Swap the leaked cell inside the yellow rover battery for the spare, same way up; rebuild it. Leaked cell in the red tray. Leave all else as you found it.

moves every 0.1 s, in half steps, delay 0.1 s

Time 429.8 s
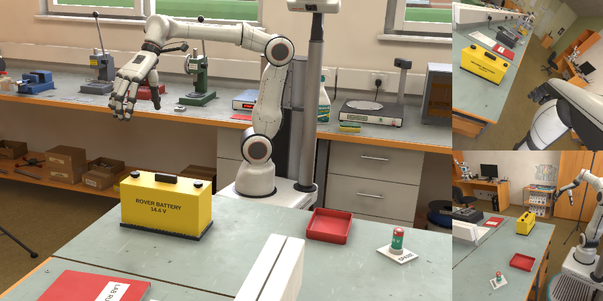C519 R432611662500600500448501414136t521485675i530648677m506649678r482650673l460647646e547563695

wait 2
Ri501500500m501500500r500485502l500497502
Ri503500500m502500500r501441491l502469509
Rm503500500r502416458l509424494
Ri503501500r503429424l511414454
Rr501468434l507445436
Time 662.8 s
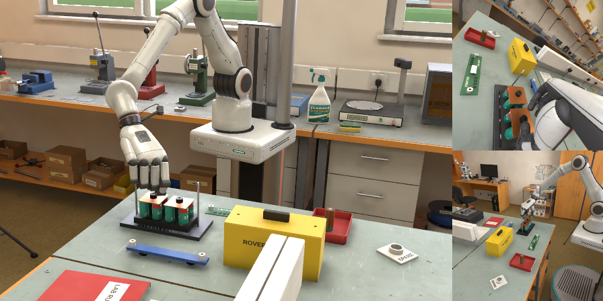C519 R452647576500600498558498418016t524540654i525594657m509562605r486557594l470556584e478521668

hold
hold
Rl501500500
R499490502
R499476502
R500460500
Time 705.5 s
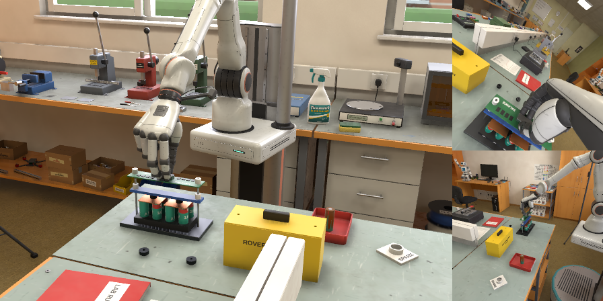C519 R461630573500600497469497405013t522548676i534582678m509582678r486561579l469560572e499508688

R500498504500504500500
R501498505
hold
R501498503
R499498502
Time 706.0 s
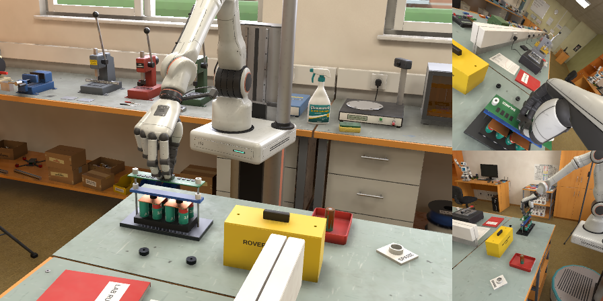C519 R461630574500600497467497406013t522548676i534582678m509582678r486561579l469560572e500508688

R499498502500498500500
hold
R499496502
hold
R499498502
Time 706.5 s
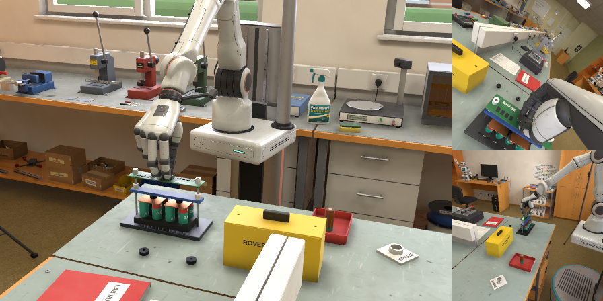C519 R461630574500600497468497405013t522548676i534582678m509582678r486561579l469560572e499508688

hold
Rt501514496m499494497
hold
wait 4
R499500502
R499502502
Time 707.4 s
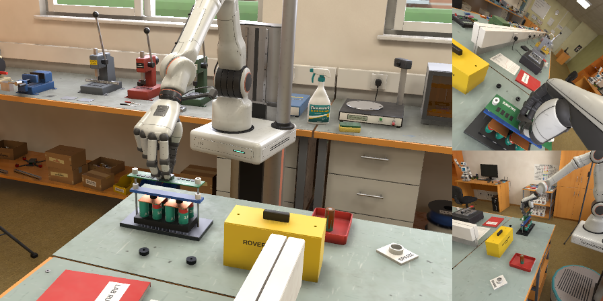C519 R461630574500600497468497405013t522548676i534582678m508582678r486561579l469560572e499508688

hold
hold
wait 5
R501498503
hold
hold
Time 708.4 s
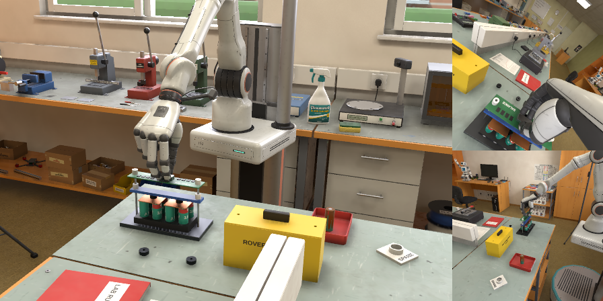C519 R461631574500600497468497405013t522548676i533582678m508582677r486561579l469560572e499508687

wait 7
R501500503
R501504503
R499508502
R499510502
R499510502
